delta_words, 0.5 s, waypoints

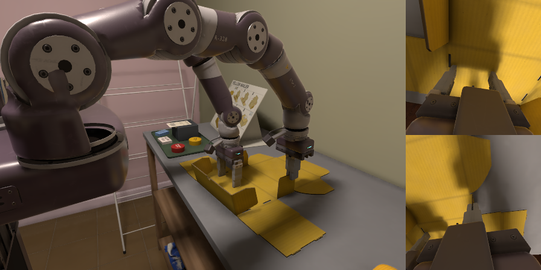R 260 354 640, 5 100 4, 51 1 -86, 2. L 78 408 723, 0 100 0, 49 0 -87, 76. Base. Camera 1272, -1 33 95, 100 3 0

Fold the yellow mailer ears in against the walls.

R left 42 up 21 near 26 tipright 1 open 3 L left 3 down 12 away 1 tipaway 0 B500500500
